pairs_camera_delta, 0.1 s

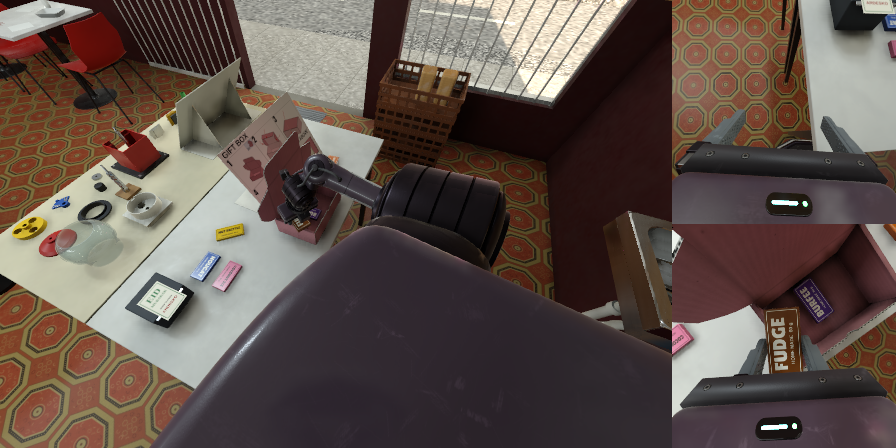R -127 -24 810, -17 28 95, 82 -49 29, 49. L -328 471 507, -48 19 86, 51 -73 45, 110. Base. Head -60 56. Camera 794, 0 -56 -83

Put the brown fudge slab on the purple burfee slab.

R: position x=+8 y=-28 z=+20 rotation rx=-0.1 ry=-5.7 rz=-7.6 grip=-9 | L: position x=+0 y=+0 z=+0
